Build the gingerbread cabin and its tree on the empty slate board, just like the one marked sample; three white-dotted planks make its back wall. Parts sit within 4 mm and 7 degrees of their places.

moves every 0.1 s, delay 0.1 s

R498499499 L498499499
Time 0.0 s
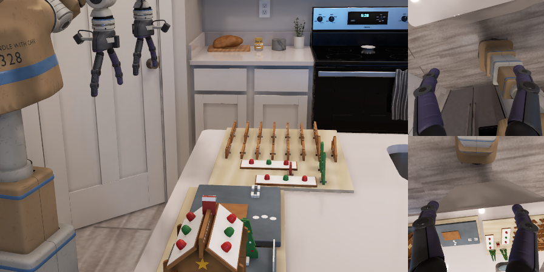C518 R434579610500600500532500595126t500426646i500574647e395499572 L454579678500600500468500405126t500575646i500426647e432496726

B500501498
B500502493
B500504485
B501507478
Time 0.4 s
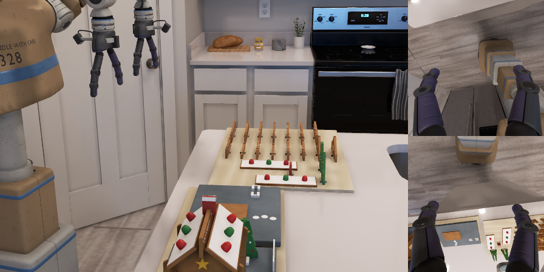C518 R433579610500600500534500594126t500426646i500574647e394499572 L454579677500600500466500406126t500575646i500426647e433496726

B501509471
B501511463
L498498500 B501513457
B501515452
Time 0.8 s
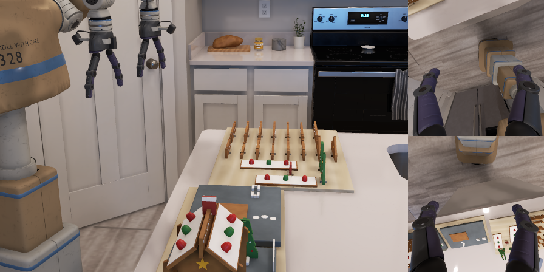C518 R432579606500600500543500590126t500426646i500574647e390499572 L460579670500600500457500410126t500575646i500426647e443496722

B501517444
B502519438
B502520434
B502521430
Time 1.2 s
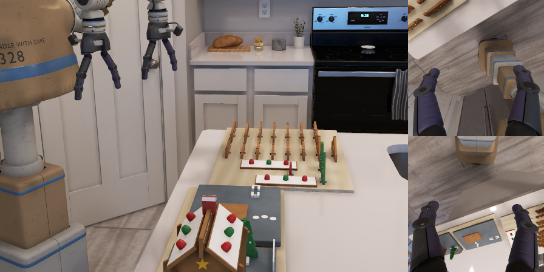C518 R429579599500600500558500581126t500426646i500574647e382499573 L467579658500600500442500418126t500575646i500426647e458496712

B503522426
B503523424
B503524422
B503524420
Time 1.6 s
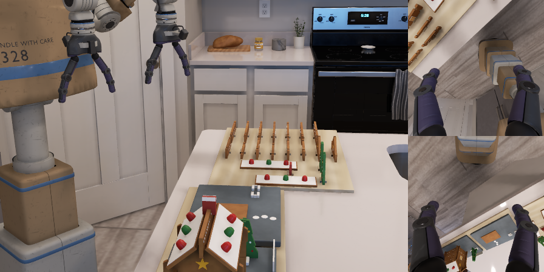C518 R423579591500600500575500566126t500426646i500574647e371499577 L474579639500600500425500434126t500575646i500426647e477496695

B503525418
B503525418
B503525418
B503525419
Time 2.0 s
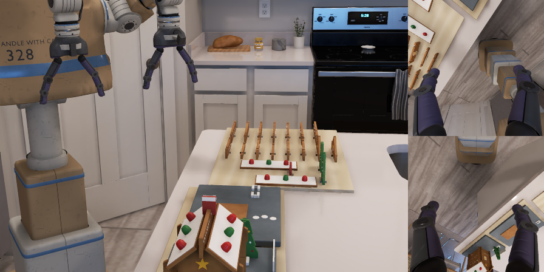C518 R415579584500600500589500545126t500426646i500574647e361499583 L476579618500600500411500455126t500575646i500426647e493496671

B503524421
B503523422
B502522426
B502522429
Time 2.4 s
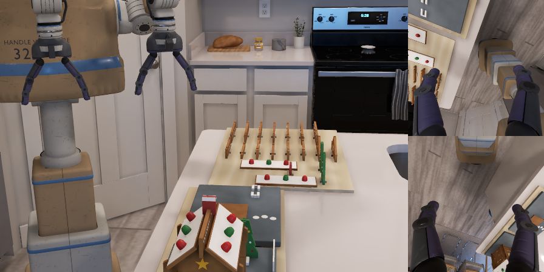C518 R405579579500600500598500522126t500426646i500574647e353499591 L473579598500600500403500478126t500575646i500426647e502496645

B502520434
B502519437
B502517444
B502516450
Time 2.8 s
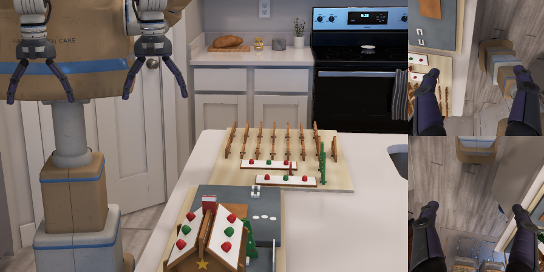C518 R397579578500600500600500502126t500426646i500574647e347499600 L467579582500600500400500497126t500575646i500426647e505496622

B501514455
B501512462
B501509469
B500507476
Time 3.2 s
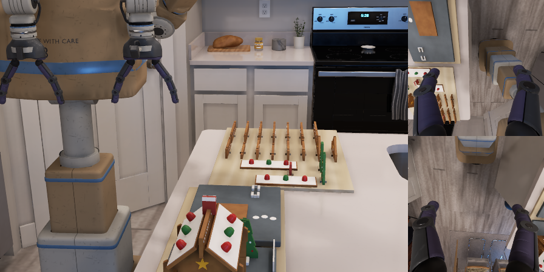C518 R391579577500600500599500490126t500426646i500574647e345499607 L461579573500600500401500510126t500575646i500426647e504496606

B500505483
B500503491
hold
hold
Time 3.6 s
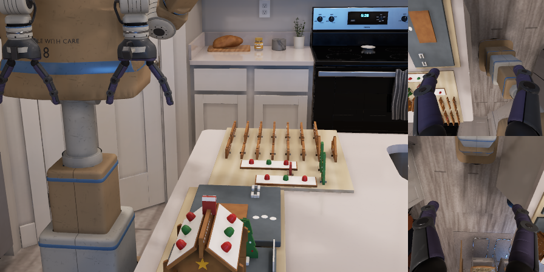C518 R389579578500600500599500485126t500426646i500574647e344499609 L459579570500600500401500515126t500575646i500426647e503496600

hold
hold
hold
L499499503501499500500
L499499506503498501500
